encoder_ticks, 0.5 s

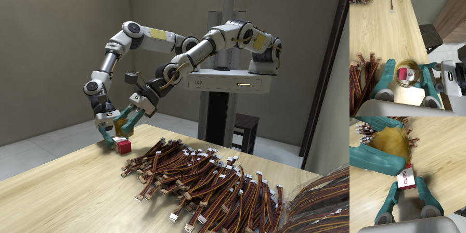R joints 61 75 40 78 22 40 -114, 555 -325 771, 52 61 -60, 76 -64 0, 31. L joints -35 73 14 49 -27 10 12, 583 -291 834, 54 -54 -65, -70 -71 0, 51. Torso joints 593. Camera 1041 -71 1023, -94 -16 -32, -17 98 2
2741,2905,2506,2937,2299,2501,746,31,1653,2876,2213,2606,1744,2165,2186,51,593

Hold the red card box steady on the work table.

2740,2907,2506,2935,2298,2501,746,29,1630,2942,2206,2531,1746,2169,2189,46,592
